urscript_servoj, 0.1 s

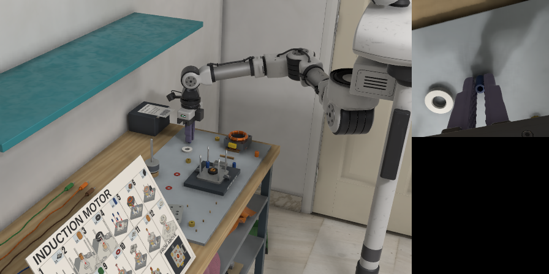R joints 61 93 -101 85 94 -79 24, 785 -187 851, 1 1 -100, -1 -100 -1, 11. Torso joints 646. Base. Camera 102 1380 1733, 33 -83 -46, -93 -38 2
servoj([1.0657, 1.6192, -1.7576, 1.4886, 1.6381, -1.3809, 0.4248])
rq_move(230)
set_torso([0.646])
set_base([0.000, 0.000, 0.0000])

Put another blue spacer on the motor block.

servoj([1.0716, 1.6389, -1.7463, 1.5043, 1.6539, -1.3923, 0.4323])
rq_move(237)
set_base([0.000, 0.000, -0.0001])
